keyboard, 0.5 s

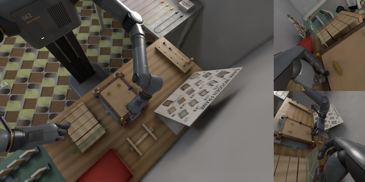R -285 557 23, 2 100 0, 97 -1 23, 9, tips 17 28 108, 25 64 109, 6 44 75, -13 40 66. L 7 721 151, -3 100 -8, 66 8 75, 1, tips 16 -37 123, 24 -54 125, 6 -54 124, -14 -43 56. Base. Camera 805, 4 94 34, 100 -4 0

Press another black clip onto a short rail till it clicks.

R> x1 L> f13 x1 thumb -1 0 0 index 0 -1 1
